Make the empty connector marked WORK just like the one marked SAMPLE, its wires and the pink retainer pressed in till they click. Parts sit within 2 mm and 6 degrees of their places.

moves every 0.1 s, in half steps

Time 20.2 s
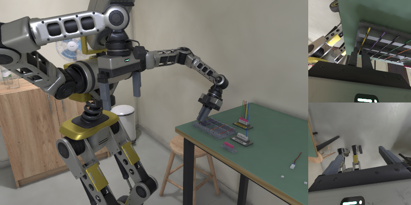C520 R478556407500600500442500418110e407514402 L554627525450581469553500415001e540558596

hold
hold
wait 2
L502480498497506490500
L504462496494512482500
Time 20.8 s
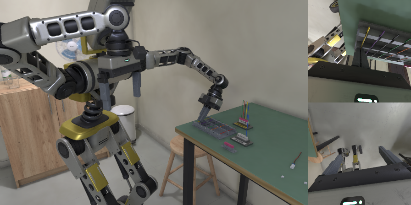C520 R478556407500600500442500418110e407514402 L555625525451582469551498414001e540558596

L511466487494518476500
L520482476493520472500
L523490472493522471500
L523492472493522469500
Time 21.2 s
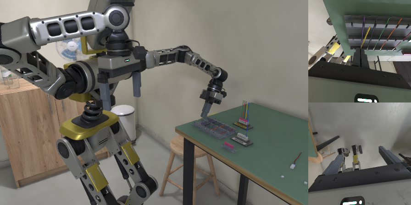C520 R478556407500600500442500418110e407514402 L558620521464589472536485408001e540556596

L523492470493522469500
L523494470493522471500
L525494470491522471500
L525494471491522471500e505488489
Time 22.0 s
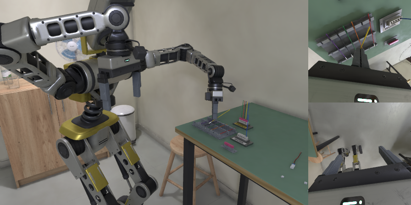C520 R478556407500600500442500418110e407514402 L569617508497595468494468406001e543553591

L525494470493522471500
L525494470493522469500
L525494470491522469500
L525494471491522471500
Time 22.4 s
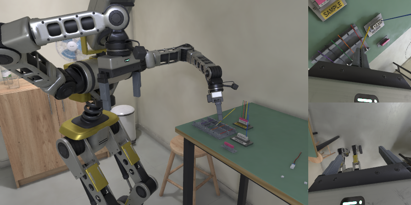C520 R478556407500600500442500418110e407514402 L575616501513592462470467410001e544553589

L525492471493520471500
L525492470493520471500
L525494470491522471500
L525494470491522471500
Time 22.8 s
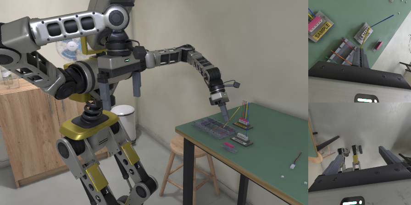C520 R478556407500600500442500418110e407514402 L580614495526585454449472419001e545554588

L525492470493522469500
L525492470493522469500
L527494471491522471500
L527494471491520471500
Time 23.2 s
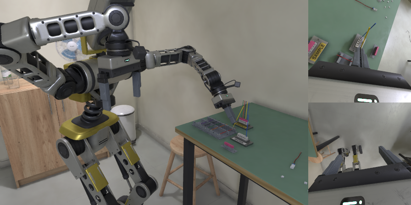C520 R478556407500600500442500418110e407514402 L586613488536575444431481430001e546556586

L525494470493520471500
L525496470493522471500e506504483
L523504472493520472500
L518512476494516476500
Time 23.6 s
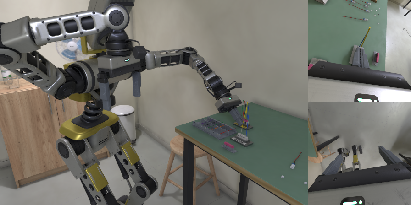C520 R478556407500600500442500418110e407514402 L592612482542563435418495443001e547557583

L511514485495510486500
L505506493497504494500
L502502498
L500502500500500500500
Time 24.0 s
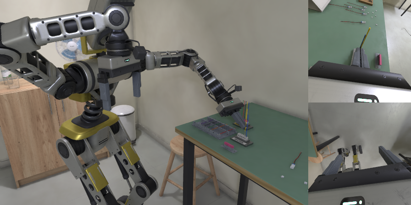C520 R478556407500600500442500418110e407514402 L593614479543559431415500447001e548559582

hold
hold
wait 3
L500502500
L502506502
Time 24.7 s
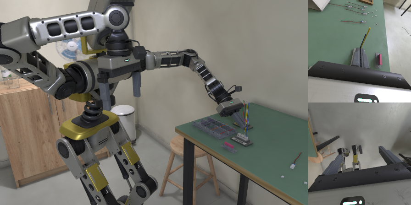C520 R478556407500600500442500418110e407514402 L593615480543559431415500447001e548559582

L500512500
L500516500
L500510500
L500504500
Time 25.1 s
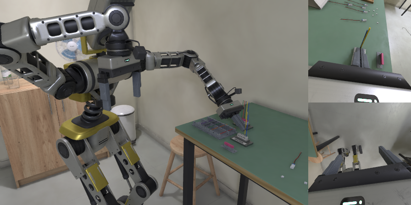C520 R478556407500600500442500418110e407514402 L593617480543559432415500447001e548560582

hold
hold
L500508500
L500518500
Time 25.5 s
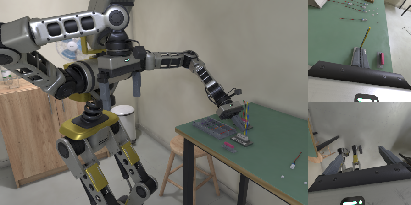C520 R478556407500600500442500418110e407514402 L593619480542559432415500447001e548561582

L500522500
L500520500
L500522502
L500526502502500500500
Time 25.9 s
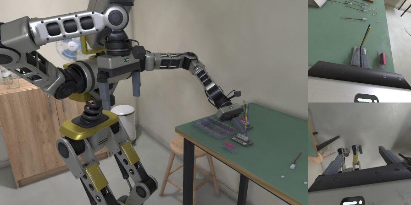C520 R478556407500600500442500418110e407514402 L593620479543557430415500447001e548563581

hold
hold
L500514502
L500506502504500504515
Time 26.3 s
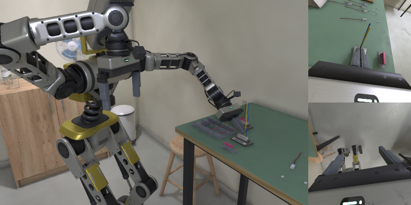C520 R478556407500600500442500418110e407514402 L593621479543558431415500447006e548564582

L498504502504500504500
hold
hold
L498498502
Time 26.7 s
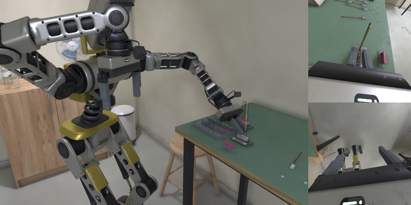C520 R478556407500600500442500418110e407514402 L593621480542559431415500447016e548563581

L490488519501496506500
L477480534503490512500
L473484535506486520500
L477496528507482528500
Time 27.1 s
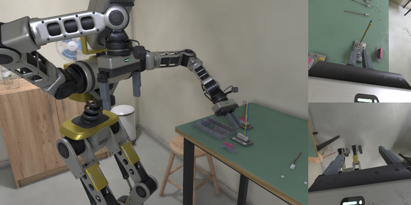C520 R478556407500600500442500418110e407514402 L589618486541565436420492440016e546560586

L480504524507478529500
L480504520509478529500
L480504518509478531500
L480502518507478531500
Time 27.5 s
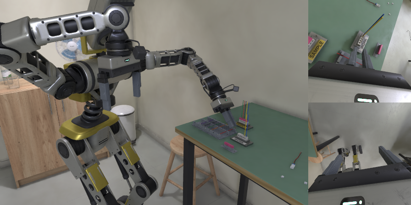C520 R478556407500600500442500418110e407514402 L584619490534578447435479427016e546558587

Re498500500 L482504520507478529500e502486498
L482504520507478529500
L482504520509478529500
L482504520509478529500
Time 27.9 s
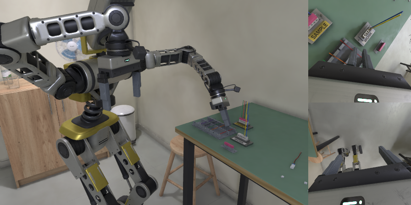C520 R478556407500600500442500418110e407514402 L580619495524587456454470416016e546555586

L482504520507478531500
L482502520507478531500
L482502518507480529500
L482504518509480529500
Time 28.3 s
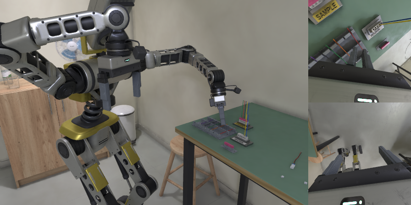C520 R478556407500600500442500418110e407514402 L576620499509593463476466409016e546555586

L482504520509478529500
L482502520507478529500
L482502520507478529500
L482504520509478529500
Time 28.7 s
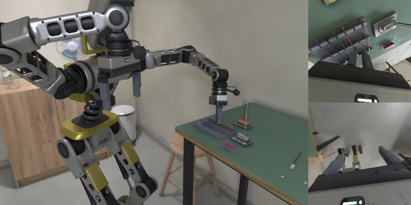C520 R478556407500600500442500418110e407514402 L572620503494595469499469405016e546555585

L482504520509478531500
L482504518507478531500
L482504518507478529500
L484504520507478529500
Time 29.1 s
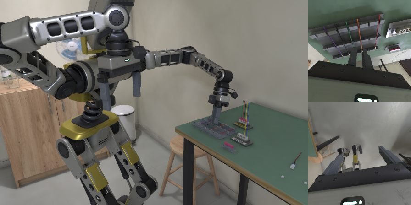C520 R478556407500600500442500418110e407514402 L567621507477593471522476405016e546556585

L484502520507478529500
L484502520509480529500
L484502520509480529500e502500500
L484504518507478529500
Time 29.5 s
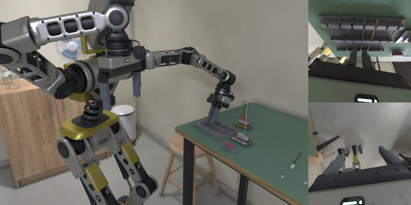C520 R478556407500600500442500418110e407514402 L564622511461587471541489409016e546557585

L484504518507478529500
L485504515506482526500
L491502511503488516500
L496500504503494508500
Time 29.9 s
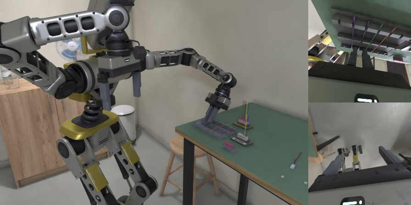C520 R478556407500600500442500418110e407514402 L561622514451581469552499415016e546558587

L498500502
L500500500500500502500
L500500500
hold
hold
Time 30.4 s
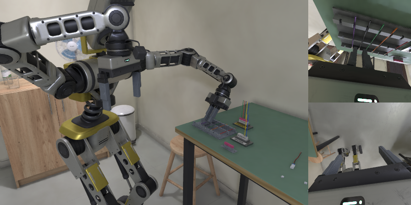C520 R478556407500600500442500418110e407514402 L561622514450581469553500415016e546558586

hold
hold
L500512500
L500522500
L500522500
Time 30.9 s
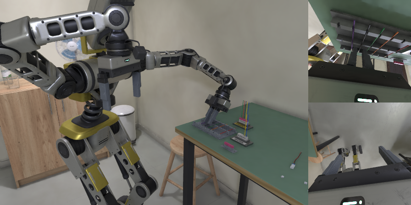C520 R478556407500600500442500418110e407514402 L561625514450581469553500415016e546559586

L500514500
L500508500
hold
hold
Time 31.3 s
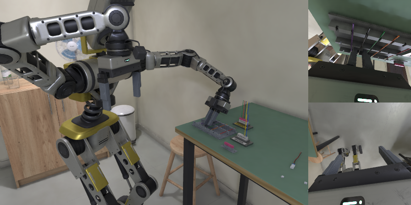C520 R478556407500600500442500418110e407514402 L561627514450581469553500415016e546560585

L500500500500500500484
hold
hold
hold
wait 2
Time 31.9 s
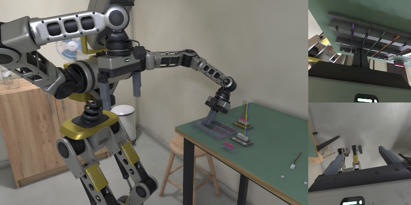C520 R478556407500600500442500418110e407514402 L561627514450581469553500415001e546560585

L502480498497506490500
L504462496496512480500
L509466489494518474500
L513480485493522472500
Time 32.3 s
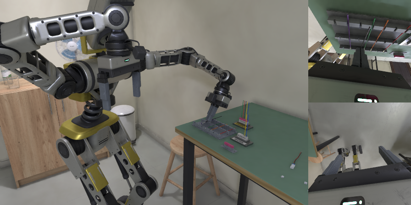C520 R478556407500600500442500418110e407514402 L562621513459587471543490410001e545557587

L516490480493522472500
L518492478493522471500
L520494478491522471500e501488494
L518494480491522471500e502486496
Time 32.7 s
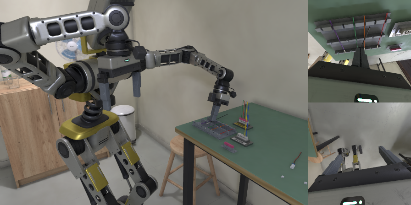C520 R478556407500600500442500418110e407514402 L567619508475592471523477405001e546555586

L518494480493522471500
L520494478493520469500
L520494478491520469500
L520492480493522471500
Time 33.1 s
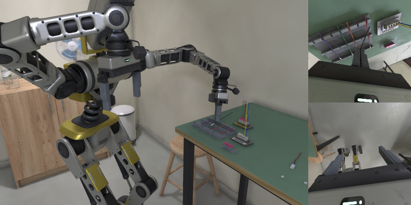C520 R478556407500600500442500418110e407514402 L571618504492595469502469405001e546554586

L520492480493522471500
L518494478491522471500
L520494480491522471500
L520494480493522471500
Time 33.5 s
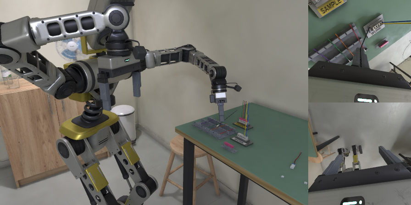C520 R478556407500600500442500418110e407514402 L575616499507593464478466408001e546554586

L520494478493520471500
L518494478493520471500
L520494480493522471500
L520494480491522471500
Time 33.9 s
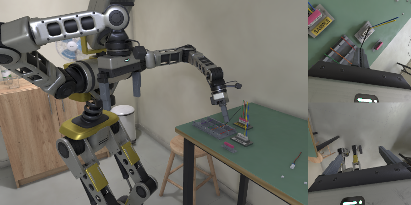C520 R478556407500600500442500418110e407514402 L580615494522588457456469415001e546554586

L520494478491522471500
L522494478493522471500
L522494478493522471500
L520494478491520471500
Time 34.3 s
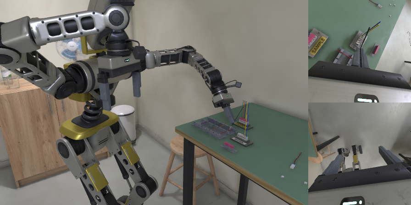C520 R478556407500600500442500418110e407514402 L584613490533579448437477426001e546555586

L520492480491520469500
L520492480493522469500e498502500
L520494478493522471500e502500496
L522496476491522471500
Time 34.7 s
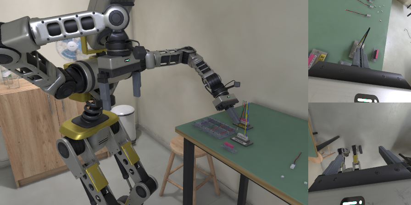C520 R478556407500600500442500418110e407514402 L589612485540567438422490439001e546556586

L520506478491520473500
L516514480494516478500
L511510485497510486500
L505506491
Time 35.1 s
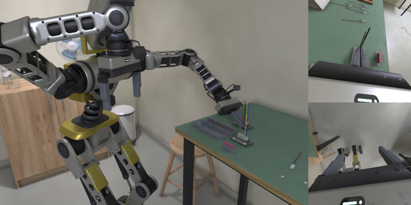C520 R478556407500600500442500418110e407514402 L592614481542559431415499447001e547559584

L502502498500500498500
L500500500500500498500
L500500502
hold
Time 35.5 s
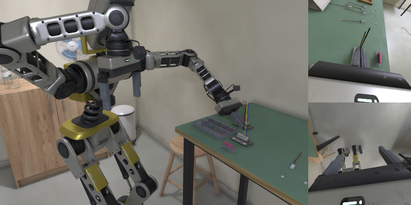C520 R478556407500600500442500418110e407514402 L592614481543559431415500447001e547560584

hold
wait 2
L500504500
L502508500
L502512500
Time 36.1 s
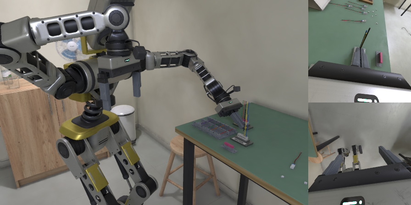C520 R478556407500600500442500418110e407514402 L593615481543559431415500447001e547560584

L500516500
L498512500
hold
hold
